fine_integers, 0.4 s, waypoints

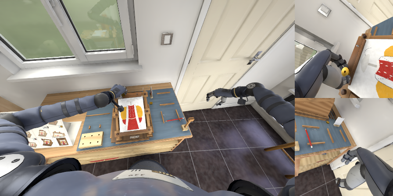R 581 -416 988, 0 0 -100, 59 81 0, 49, tips 15 15 124, 23 79 126, 6 79 125, -10 40 67, -21 39 60. L 549 227 1024, 42 12 -90, -83 46 -32, 20, tips 15 -28 124, 23 -63 125, 6 -63 126, -10 -43 56, -22 -41 51. Base. Head 6 52. Camera 124 8 1559, 61 6 -79, 11 -99 0
58128,-41557,98833,9763,29828,52,4914,1465,1472,12427,2341,7876,12554,606,7897,12529,-1003,4022,6659,-2095,3940,5997,54864,22703,102402,-14372,22956,-1729,2003,1502,-2790,12409,2333,-6323,12542,580,-6264,12572,-1008,-4323,5603,-2188,-4131,5069,0,0,0,1054,9091

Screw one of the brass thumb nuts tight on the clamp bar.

58193,-41532,98748,9762,29837,50,4939,1453,1486,12426,2339,7897,12556,604,7940,12529,-1007,4022,6658,-2060,3943,6011,54918,22756,102250,-6783,26110,-36,522,1587,-3922,12121,2243,-5688,12359,578,-5939,12432,-1019,-4352,5590,-2153,-4131,5061,-5,11,3,1054,9086
